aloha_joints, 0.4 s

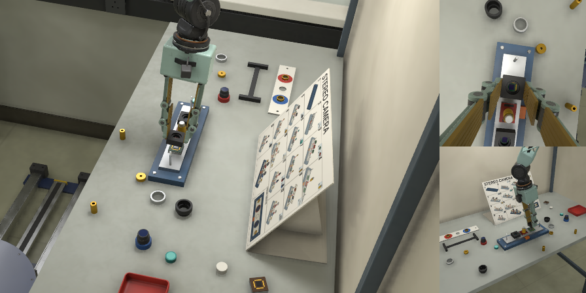R joints -27 43 113 -16 34 132, 643 255 897, -6 -21 -98, -100 1 6, 43. Torso joints 165. Base. Camera 889 -829 1851, -9 74 -67, 98 19 8
[-0.474, 0.750, 1.966, -0.284, 0.594, 2.296, 0.25, 0.165, 0.000, 0.000, 0.000]

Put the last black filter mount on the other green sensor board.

[-0.472, 0.763, 1.975, -0.285, 0.554, 2.299, 0.19, 0.165, 0.000, 0.000, -0.001]
